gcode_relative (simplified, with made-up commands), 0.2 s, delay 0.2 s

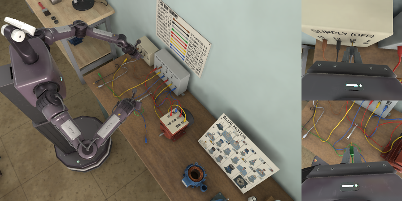R 511 -215 205, 35 44 -83, 78 -62 0, 11. L 720 229 83, 55 13 -83, 24 -97 0, 11. Base. Camera 332 -917 1520, 18 45 -87, 92 -38 0

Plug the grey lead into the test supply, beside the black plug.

T1 G91 G1 X0.0 Y0.0 Z0.0 A0.0 B0.0 C0.0 S0.5
T2 G91 G1 X0.0 Y0.0 Z0.0 A0.0 B0.0 C0.0 S0.5
